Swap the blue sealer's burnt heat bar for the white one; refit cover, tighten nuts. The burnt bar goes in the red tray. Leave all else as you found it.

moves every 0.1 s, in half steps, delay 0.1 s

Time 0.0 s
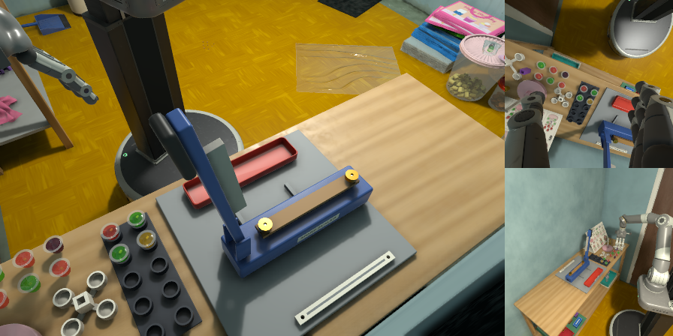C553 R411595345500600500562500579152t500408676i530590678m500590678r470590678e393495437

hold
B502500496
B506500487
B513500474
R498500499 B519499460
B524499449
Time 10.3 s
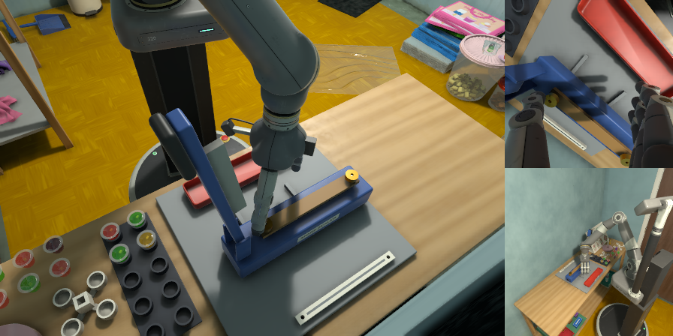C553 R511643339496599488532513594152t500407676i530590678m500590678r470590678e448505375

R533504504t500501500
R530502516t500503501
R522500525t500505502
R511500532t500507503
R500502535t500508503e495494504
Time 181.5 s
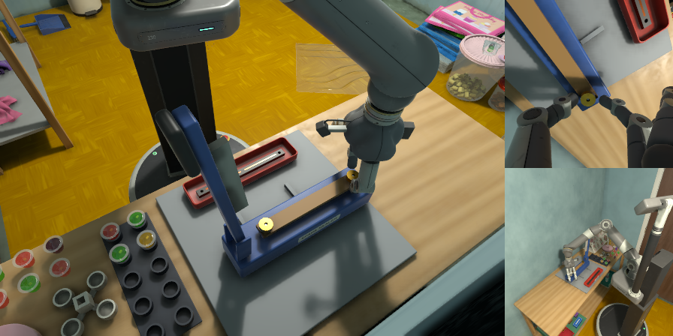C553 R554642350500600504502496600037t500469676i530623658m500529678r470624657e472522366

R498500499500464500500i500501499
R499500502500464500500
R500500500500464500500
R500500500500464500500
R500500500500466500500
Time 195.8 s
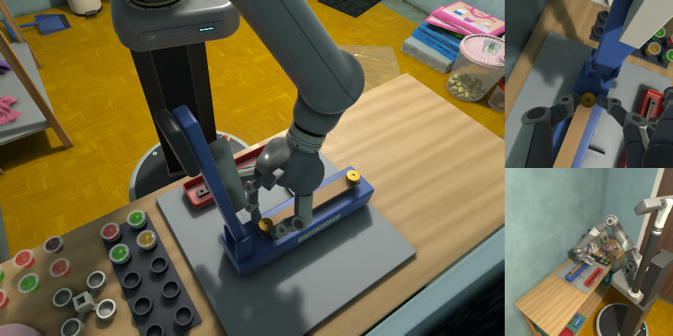C553 R508642322469590468423496564025t500473677i530624657m500522679r470621661e464511371

Rt500517494i500493506m500481492r500497503
Rt500517494i500493506m500479491r500493505
R500498500500506500500i500492506r500492506
R500498500500520500500i500492506r500492506
R501498498500530500500i500492506r500492505
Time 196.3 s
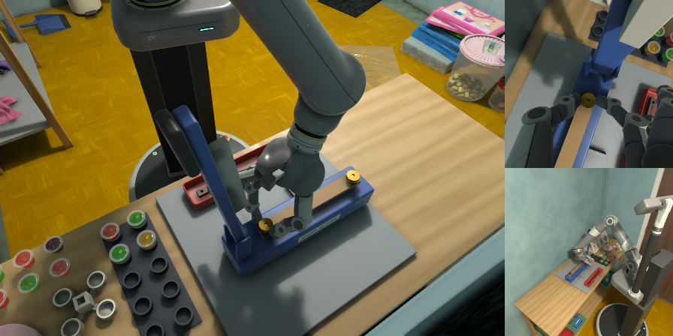C553 R508643322468590469425496566022t500476676i530616664m500521678r470613667e464511371

R501498498500534500500t500515495i500492505
R501498498498534499500i500492505r500497502
R498498499500534500500i500492505r500495503
R498498499500532500500i500492505r500494503
R501500498500532500500i500493504r500497502
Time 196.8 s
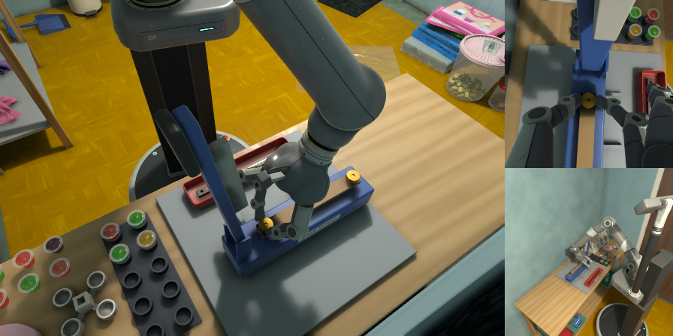C553 R508642322461590481450497586021t500477676i530604672m500520677r470604672e468515369

R501500498500534500500r500498501
R501500498500534500500r500497501e505520489
R500500500500526500500i500498501r500499500
Rr500498501
Rr500497501
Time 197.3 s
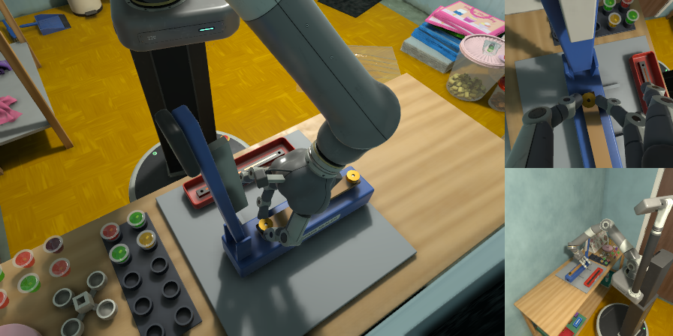C553 R508643321457590491474497596020t500477675i530598675m500520678r470600674e470520367

hold
R499498502500502500500
Rt500507498m500489497r500501500
Rt500501500m500499500r500502499
Rt500498500m500501500
Rt500497500m500502500
Rt500497499m500504499r500501500
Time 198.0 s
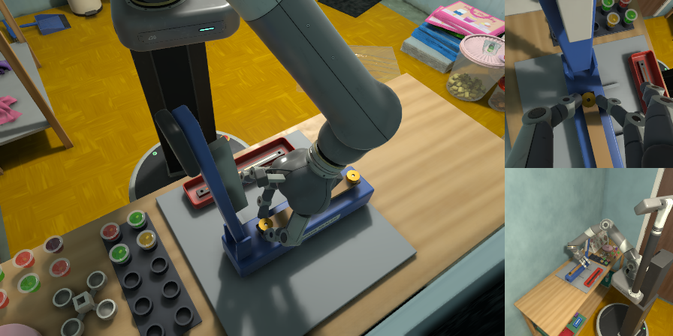C553 R508642322457590492475497597023t500475676i530598676m500522678r470598675e470520367

Rt500495500i500508496m500506500r500508496
Rt500494500i500516491r500515491
Rt500496500i500516490m500504500r500516490
Rt500498500i500512492m500502500r500516489
Rr500512491
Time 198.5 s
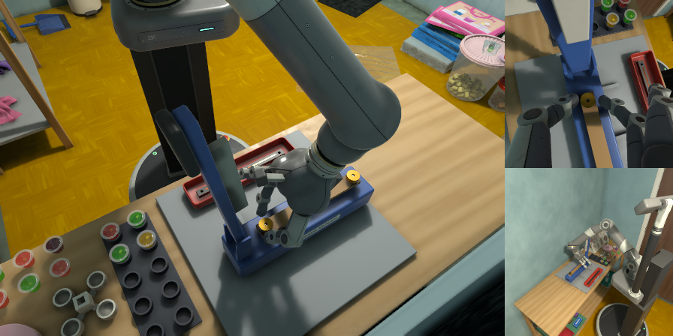C553 R508642322457590492475497597036t500469676i530612668m500528678r470611668e470520367

R500500500500492500500i500506495r500508493
R499500502500478500500i500505496r500505496
R499500502500470500500i500505496
R499500502500468500500
R498500503500468500500i500505496
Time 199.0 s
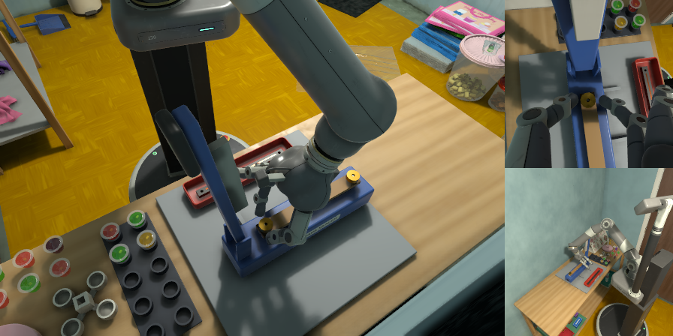C553 R508642322458590487465497593037t500469676i530616664m500528678r470624658e469518368

R498498503500468500500i500505495
R498500503500468500500i500505496
R499500502500466500500i500505496e482486506
R499500502500466500500
R497500501500468500500i500503497
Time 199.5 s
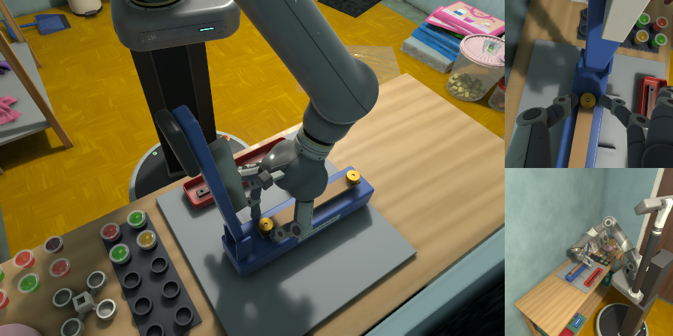C553 R508642322465590474435497576037t500469676i530622660m500528678r470624657e466513370

R499500502500476500500
hold
hold
hold
Rt500505500m500495500
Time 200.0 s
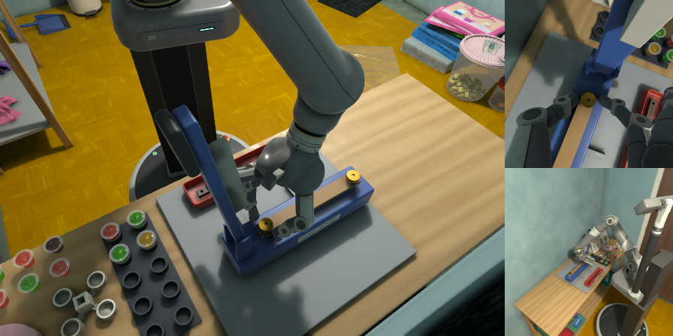C553 R508643322470590468423496563037t500469676i530625657m500528678r470624657e464511372

hold
hold
Rt500505500m500495500
Rt500505500m500495500
Rt500499500
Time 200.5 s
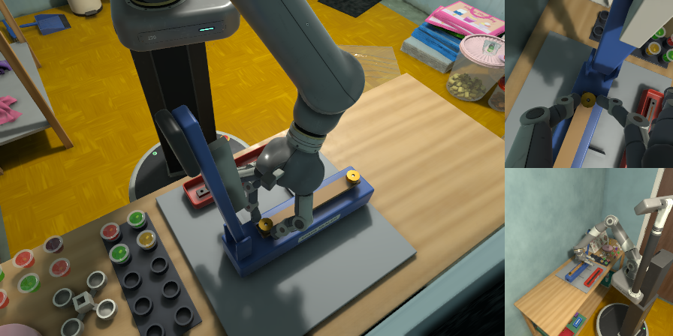C553 R508643322469590468423496564026t500474676i530625657m500523678r470624657e464511372

Rt500503499i500499501m500496499
Rt500508497i500494505m500488495r500496503
Rt500514495i500493506m500481492r500493506
Rt500515495i500492506m500479492r500493506
R500498500498506499500i500492506r500492506
R501498498498520499500i500492506r500492506
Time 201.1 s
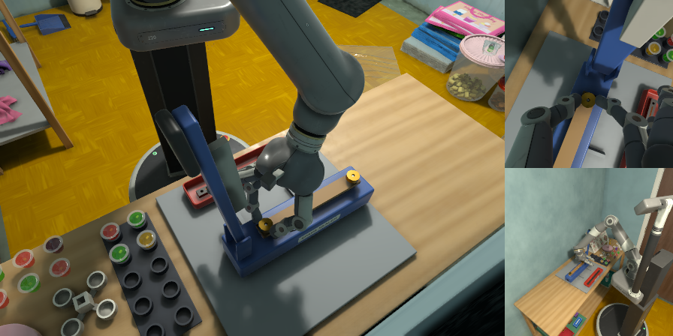C553 R508643322469590468423497564022t500475675i530617663m500521677r470618663e464511372

R501498498500530500500i500492505r500492506
R501498498500534500500i500492505r500492505
R499498497500534500500i500492505m500479491r500492505
R499498497500534500500i500492505r500494504
R499498497500534500500i500492505r500493504
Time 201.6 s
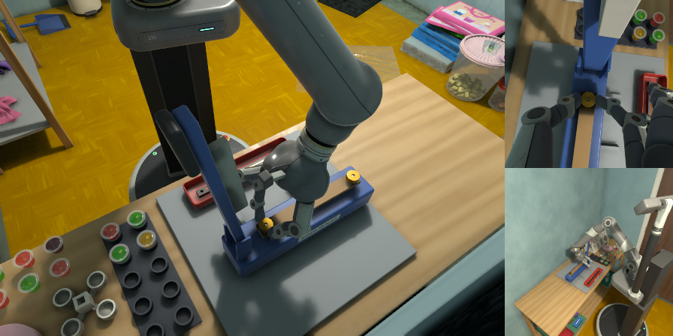C553 R508643322462590478444497583021t500476675i530605671m500520678r470606671e468514370

R499500497500532500500i500492504m500480492r500495503e506520487
R501500498500532500500r500498501
R499498497500534500500r500498501
R500500500500526500500i500497501
R500500500500512500500
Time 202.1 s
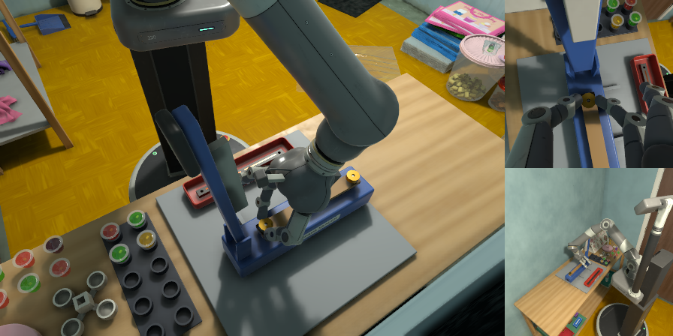C553 R508642321457590490472497596020t500477675i530596676m500520678r470600674e470519367

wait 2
Rt500506498m500489496
Rt500501500m500499500
Rt500498500m500501500
Rt500497500m500503500
Rt500496500m500504500
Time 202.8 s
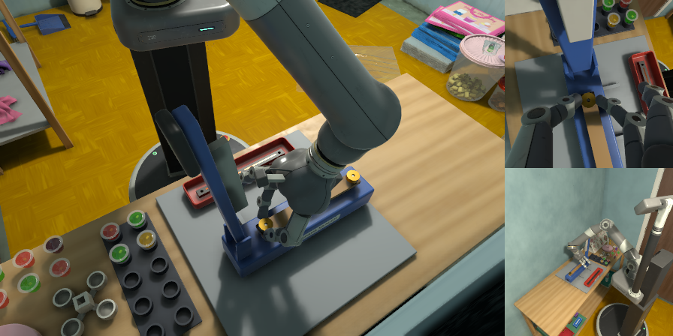C553 R508642322457590491474497597023t500475675i530594676m500522678r470600675e470520367

Rt500494500i500509496m500507500r500507496
Rt500494500i500519489r500515491
Rt500497500i500520489r500515490
Ri500518488r500512491
Ri500513490r500506495
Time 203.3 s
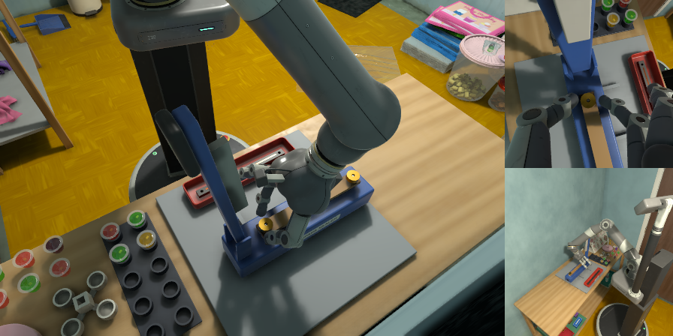C553 R508642322457590492475497597037t500469675i530610668m500529678r470613667e470520367

R500500500500492500500i500506495r500507494
R499500502500480500500i500503497
R498498503500470500500i500505496
R498498503500466500500i500504496
R499500502500468500500i500504496
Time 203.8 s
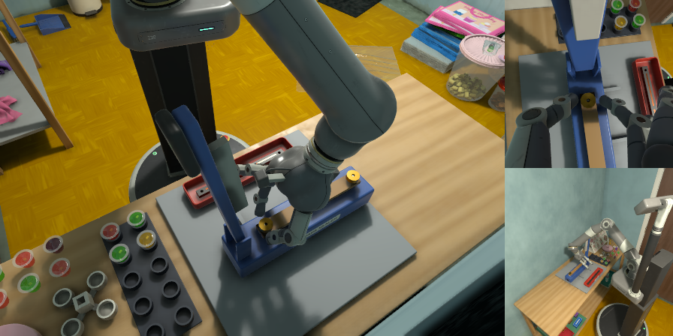C553 R508642322458590486462497592037t500469675i530621661m500529678r470614666e469518368

R499500502500468500500
R498500503500468500500e482486506
R499498502500468500500
R499498502500468500500
R497500501500468500500
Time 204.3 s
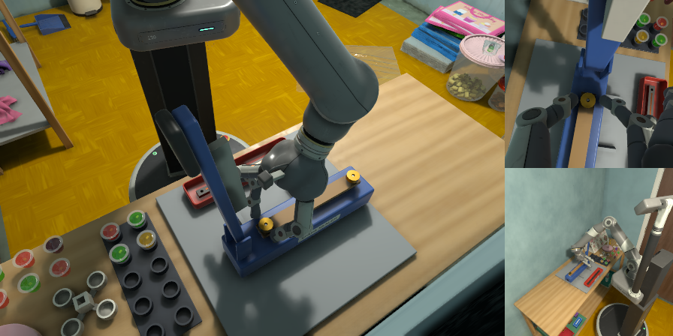C553 R508642322464590474435497576037t500469675i530624657m500529678r470614666e466514370

R499500502500474500500
R499500502
hold
hold
hold
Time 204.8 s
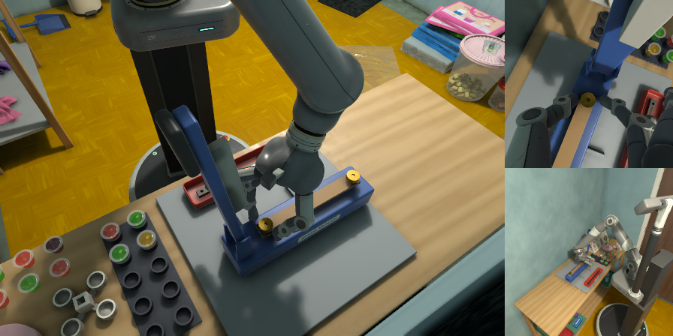C553 R508642322470590468423496563037t500469675i530624657m500529678r470614666e464511372

Rt500504501m500495500r500511491
hold
Rt500504500m500495500
Rt500506500m500494500
Rt500506500m500495500
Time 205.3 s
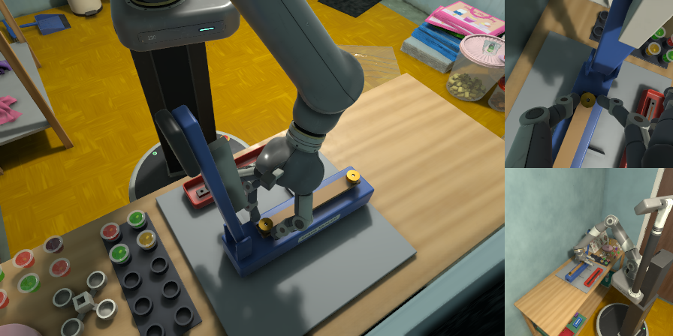C553 R508642322470590468423496563029t500472676i530624657m500524678r470624658e464511372

Rt500501500m500495500
Rt500503499i500500501m500496499
Rt500508497i500496503m500487495r500497503
Rt500514495i500493506m500480492r500493506
Rt500516494i500493506m500478491r500491508
R500498500500508500500i500492506r500492506
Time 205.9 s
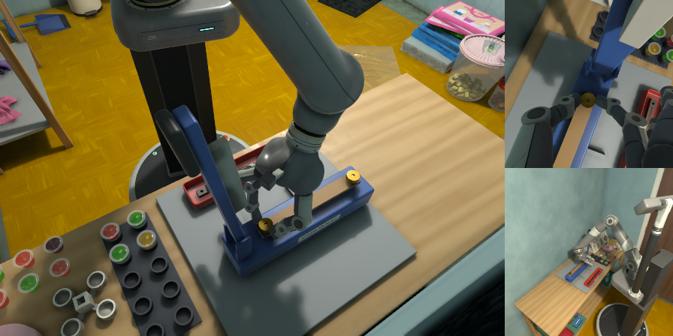C553 R508643322470590468423496563022t500475676i530620661m500520678r470620661e464511372

R501498498500520500500i500492506r500492506
R501500498500530500500i500492506r500493505
R501498498500534500500i500492505m500478491r500497502
R501498498498534499500i500492505
R499500497498534499500i500492505
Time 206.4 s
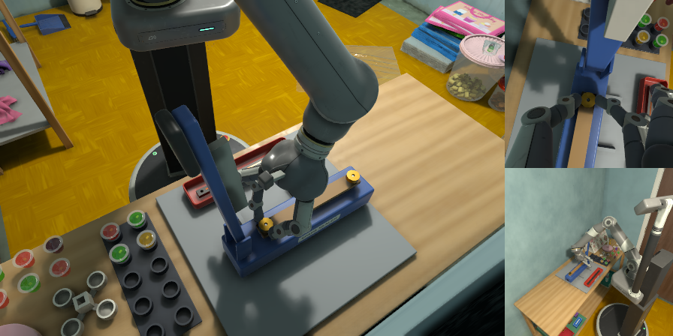C553 R508643322463590476439497579022t500475676i530608669m500520678r470606671e467514370

R499498497500534500500i500492505
R499498497500534500500i500492504e506520487
R499500497500532500500
R499500497500532500500
R501500498500526500500i500497501
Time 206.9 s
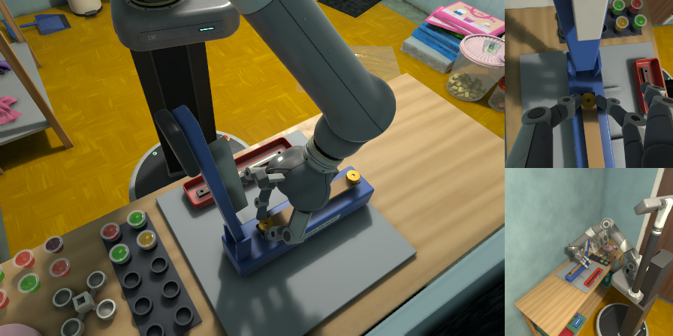C553 R508643322458590488466497594020t500477675i530597675m500520678r470605672e469518368

hold
hold
Rt500510497m500483494r500502499
R499498502500502500500t500503499m500494498r500501500
Rt500499500i500501500m500501500
Rt500498500m500502500
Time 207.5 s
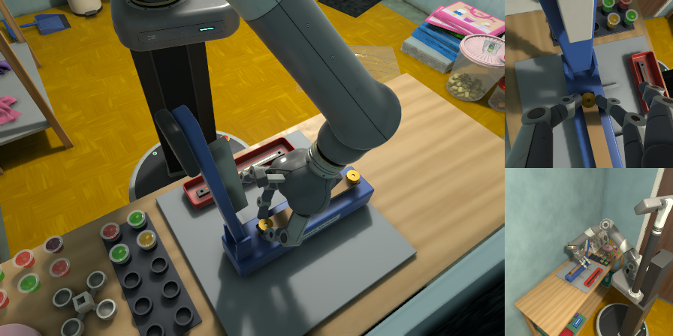C553 R508642322457590492474497597022t500476675i530595676m500520678r470606672e470520367

R500500500t500497500m500503500
Rt500496500m500504500
Rt500493500i500514492m500507500r500509494
Rt500496500i500517490r500515489
Ri500520487r500511492
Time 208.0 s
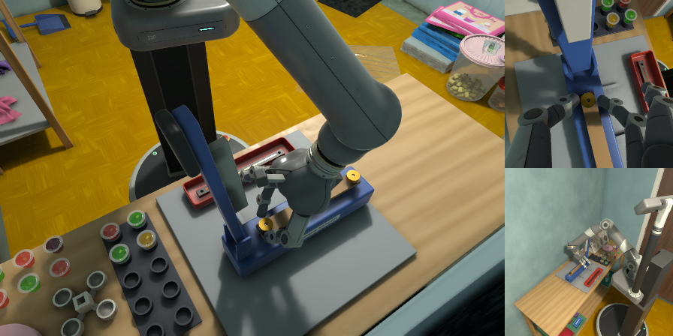C553 R508642322457590492475497597034t500470675i530602673m500527679r470609670e470520367

Ri500515490r500506495
R500500500500498500500i500511492r500507494
R499500502500486500500i500507494r500508493
R499500502500474500500i500503497
R499498502500470500500i500504496
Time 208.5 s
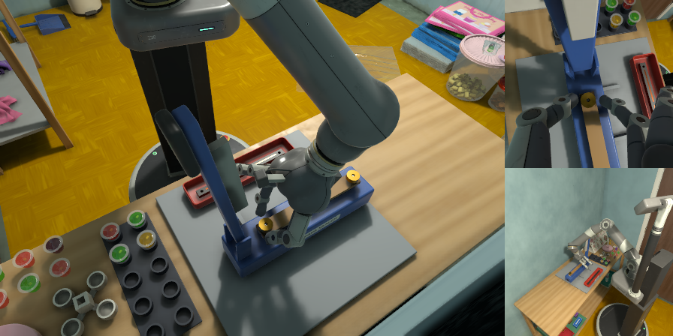C553 R508643322457590489468497595037t500469675i530621660m500529679r470623659e470520367

R499498502500470500500
R498500503500470500500
R496500502498470499500
R498500503500470500500
R499500502500472500500e485488505
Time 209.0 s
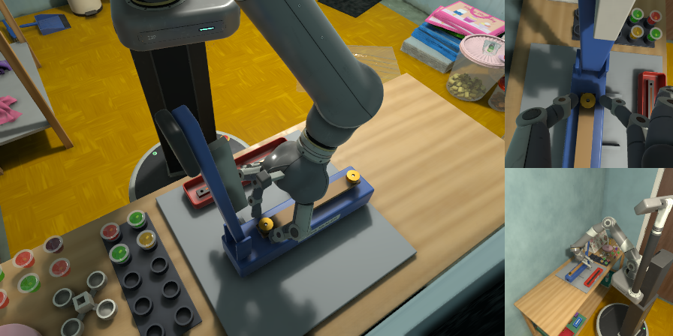C553 R508643322462590478444497583037t500469675i530621660m500529679r470625657e468515370

R500500500500482500500
hold
hold
hold
Rt500504500i500504497m500494499
hold
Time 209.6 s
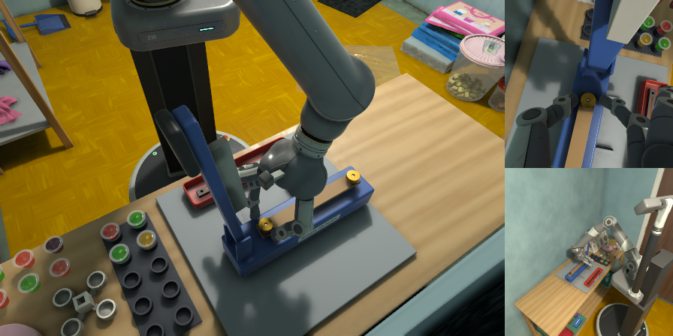C553 R508642322465590473434497575037t500469675i530621660m500529679r470625657e466513370

Rm500494500
Rt500504500m500495500
Rt500504500m500496500
Rm500495500
Rt500502499i500499501m500495498r500499501
Rt500507498i500495505m500487495r500494505
Rt500512495i500493506m500479491r500493506
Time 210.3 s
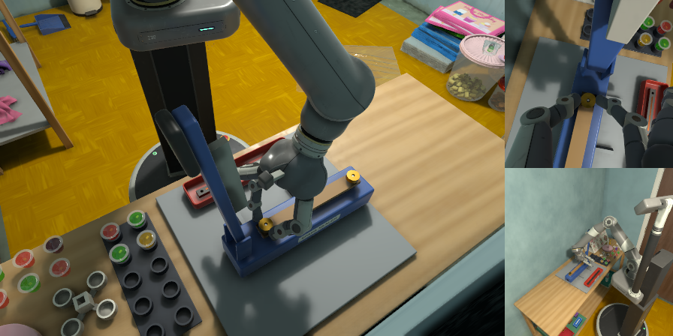C553 R508642322465590473434497575025t500474676i530625657m500522679r470625657e466513370

Rt500513495i500492506m500479491r500493506
R500498500500506500500t500514496i500491507m500479492r500492506
R503498499500520500500t500513496i500494504r500492506
R503498499500528500500i500497502r500492506
R501498498500530500500i500499500r500492505
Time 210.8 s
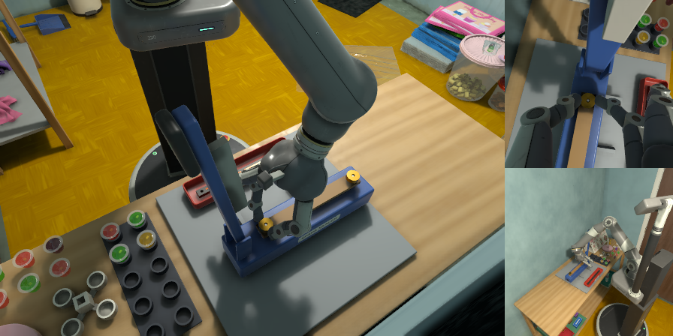C553 R508643322464590474437497577022t500475675i530611668m500520677r470615665e467514370

R501498498500530500500r500492505
R501500498500532500500
R501500498500532500500i500504497r500494503
R501498498500532500500
R501500498500524500500
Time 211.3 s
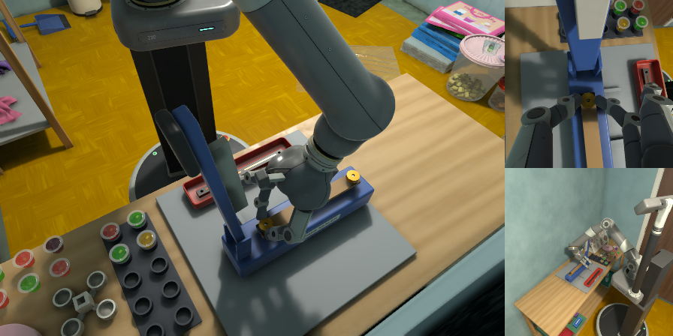C553 R508643322458590486462497592020t500476675i530603674m500519678r470604672e470518368

Rr500496502
hold
Rm500479491r500496502
hold
Rt500506498i500503498m500489496r500499500
Rt500501500i500501500m500499500r500502499
Rt500498500m500501500r500502499
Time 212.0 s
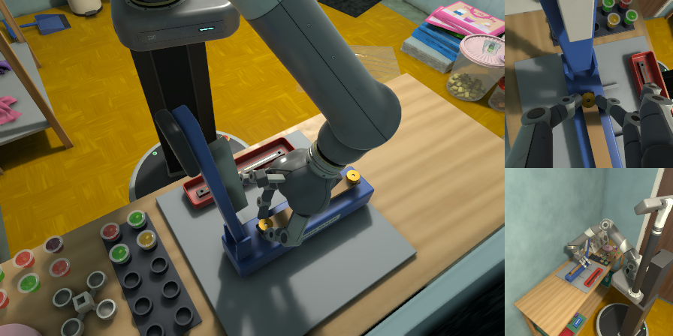C553 R508643322457590491474497596021t500476675i530601674m500520678r470596676e471520367

Rt500497500m500502500
Rt500496500m500503500
Rt500494500i500507496m500507499r500508496
Ri500513491m500507500r500517490
Rt500498501i500511492m500505500r500516490
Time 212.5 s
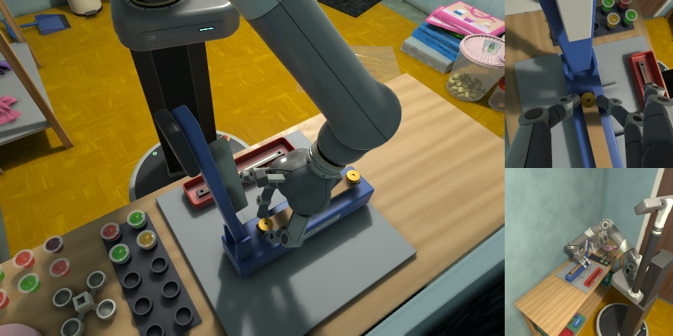C553 R508643322457590492474497597029t500472675i530603673m500524678r470599674e471520367

Ri500510493r500515490
Ri500512491r500512491
R500498500500494500500t500499500i500510492r500509493
R499498502500480500500r500505495e489492503
R498500503500470500500i500503497
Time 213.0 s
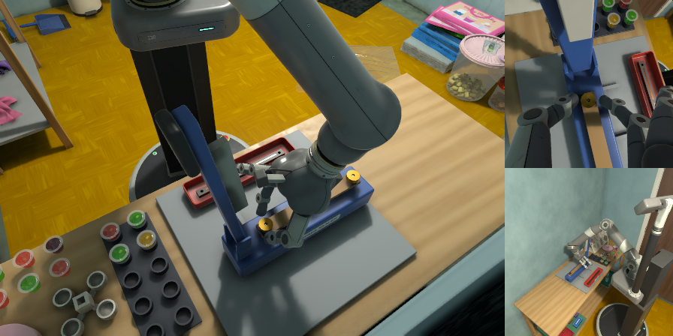C553 R508642322457590491473497596036t500469676i530621660m500529678r470622660e471520367

R498500503500466500500r500502498
R499500502500468500500r500503497
R499500502500468500500i500504497r500503497
R498500503500468500500t500501500r500505496
R498498503498468499500i500503497r500503497
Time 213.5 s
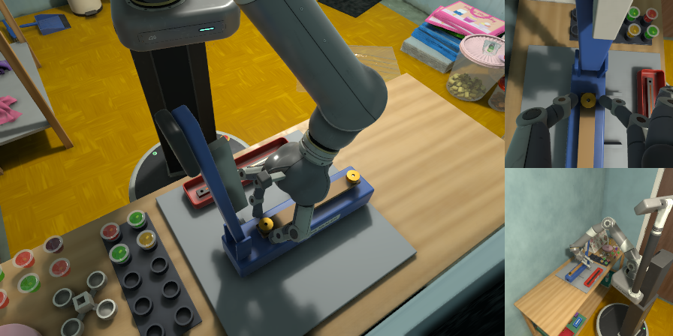C553 R508643322461590478445496584037t500468676i530622660m500529678r470620661e468515369

R499498502498468499500
R497500501500468500500r500505496
R497500501500474500500r500503497
R499500502
Rr500505496
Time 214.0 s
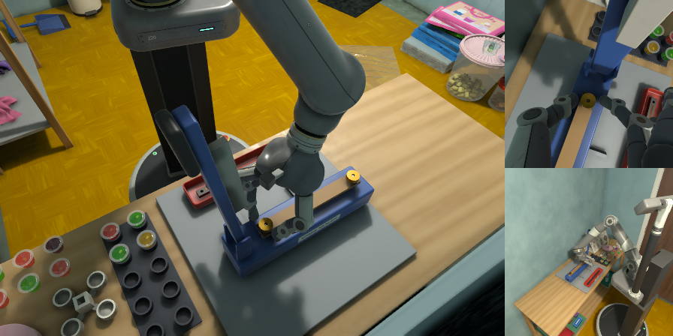C553 R508642322469590468425497566037t500469676i530625657m500529678r470620661e465510372

Rr500503497
hold
Rt500505500m500495500r500504496
hold
Rt500505500m500495500
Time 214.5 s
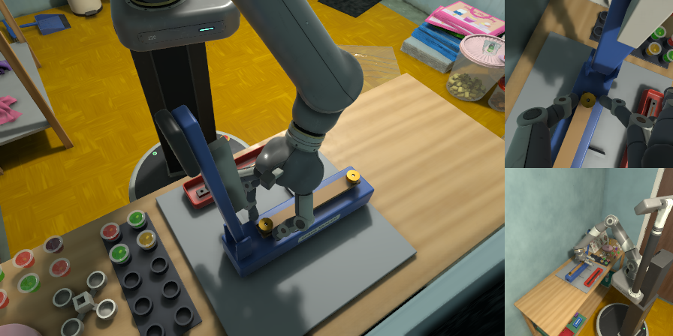C553 R508642322470590467423497564037t500469676i530625657m500529678r470619662e465510372

Rt500505500m500495500
Rt500501500m500495500
Rt500499500m500495500
Rt500504499i500499501m500496499
Rt500510497i500494505m500488495r500501499
Rt500515495i500493506m500481492r500497502
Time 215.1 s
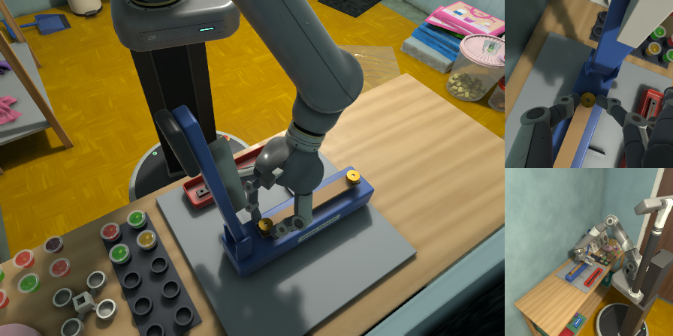C553 R508642322470590467423497564025t500474676i530624657m500521678r470620661e465510372

Rt500515494i500492506m500480491r500494505
R500500500500506500500t500516495i500492506m500479492r500494505e497508493
R501500498500520500500t500515495i500492506r500496503
R501498498500530500500i500492505r500496502
R501498498500534500500i500492505r500497502
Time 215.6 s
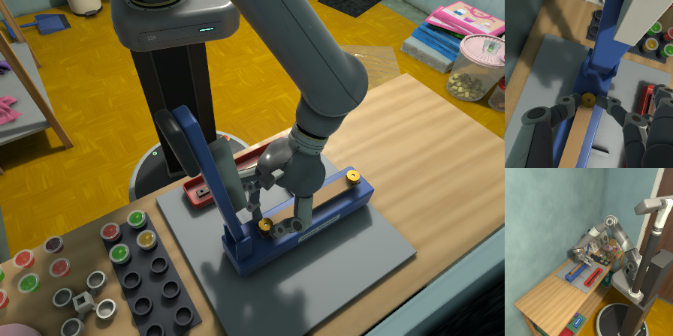C553 R508643322467590471429497571022t500476675i530612667m500521678r470611668e465512371

R501500498500534500500i500492505m500478491r500498501
R499500497500534500500i500492505r500495503
R497500498500534500500i500492505
R497500498500534500500i500492504r500495503
R499500497500534500500
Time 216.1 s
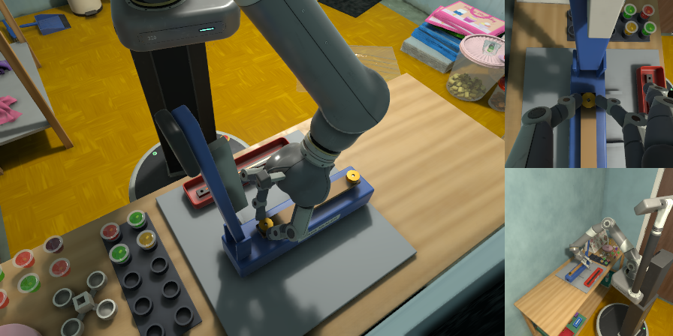C553 R508642322460590481452497588021t500477675i530601673m500520678r470605672e469516369

R501500498500534500500
R500500500500526500500i500497501r500498501
hold
hold
Rt500510497m500484494r500499500
